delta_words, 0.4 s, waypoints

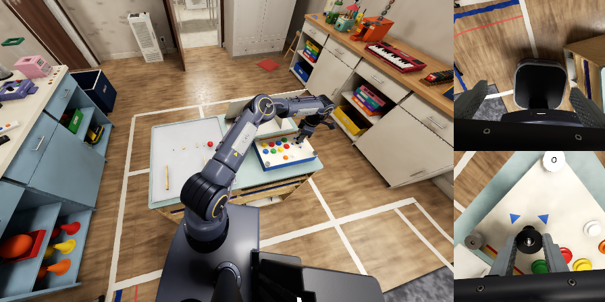R 402 656 518, 0 100 1, -43 0 -90, 34. L -467 379 -148, 0 100 0, 12 0 99, 110. Base. Head -83 57. Camera 755, 0 83 55, 100 0 0

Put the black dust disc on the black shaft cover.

R down 8 close 10 L tipaway 0 B500500500 E501500
